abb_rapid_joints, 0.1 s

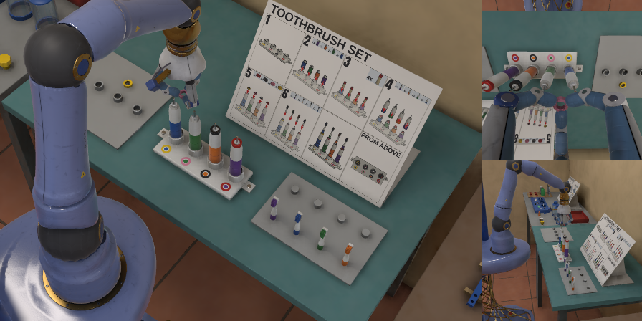R joints -36 13 -31 109 8 60 -58, 451 64 1030, 0 1 -100, 50 86 1, 16, tips 0 -17 132, 13 7 132, -14 8 131. Torso joints 530. Base. Camera -285 -560 2186, 48 31 -82, 58 -81 4
MoveAbsJ [-36.1,12.5,-30.8,109.5,7.9,60.1,-57.9], vmax, fine, tool0;
g_MoveTo 16.0;
Set_thumb [0.0,-17.1,131.6];
Set_index [13.1,7.3,131.7];
Set_middle [-14.0,7.6,131.4];
Set_torso [529.8];
Set_base [0.0,0.0,0.0];

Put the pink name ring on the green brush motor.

MoveAbsJ [-33.5,11.8,-31.8,111.7,7.3,58.8,-61.3], vmax, fine, tool0;
g_MoveTo 1.2;
Set_thumb [0.0,-9.1,126.7];
Set_index [2.9,-0.4,123.6];
Set_middle [-3.9,1.8,124.4];
Set_base [0.0,0.1,0.0];
